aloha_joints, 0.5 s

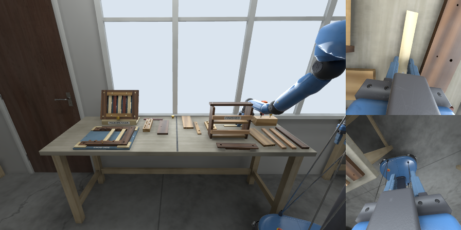R joints -20 -12 126 0 -113 20, 332 -125 82, 1 0 -100, 0 -100 0, 40. L joints 22 34 51 -18 -84 87, 565 488 17, -10 30 -95, 96 29 -1, 27. Torso joints 750. Base. Camera -841 670 648, 88 28 -38, 30 -95 0
[0.386, 0.595, 0.884, -0.319, -1.460, 1.511, 0.29, -0.345, -0.211, 2.195, 0.000, -1.976, 0.346, 0.42, 0.750, 0.000, 0.000, 0.000]

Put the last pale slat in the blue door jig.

[0.385, 0.581, 0.951, -0.318, -1.511, 1.495, 0.00, -0.268, -0.231, 2.217, 0.000, -1.973, 0.315, 0.42, 0.751, 0.000, 0.000, 0.000]
